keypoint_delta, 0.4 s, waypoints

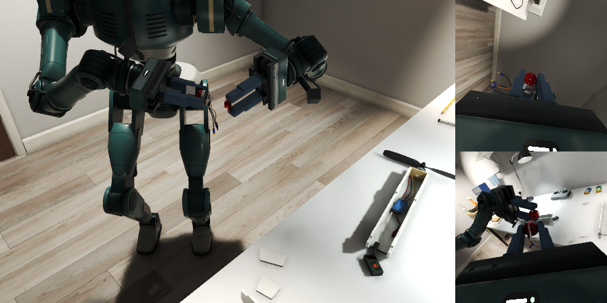R -55 330 628, 97 20 -16, -19 18 -96, 27. L 12 334 609, -76 23 -61, -10 -97 -23, 26. Camera 631, 0 59 81, 100 0 0

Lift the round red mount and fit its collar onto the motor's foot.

R506503497495505472505495524 L500500500503524506498475494
